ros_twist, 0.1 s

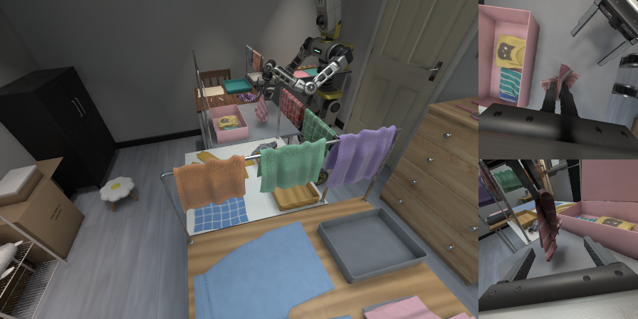R 502 -9 941, 57 79 -24, 81 -59 0, 95. L 552 101 1026, 16 -28 -95, -98 2 -17, 10. Base. Camera 971 1453 1583, -12 -76 -64, -98 21 -6

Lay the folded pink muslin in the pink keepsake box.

right_twist: {linear: {x: 0.003, y: 0.013, z: 0.005}, angular: {x: 0.00, y: 0.00, z: -0.06}}
right_gripper: {position: 0.095}
left_twist: {linear: {x: 0.000, y: 0.000, z: 0.000}, angular: {x: 0.01, y: 0.00, z: 0.15}}
left_gripper: {position: 0.007}
cmd_vel: {linear: {x: 0.000, y: 0.000}, angular: {z: 0.00}}
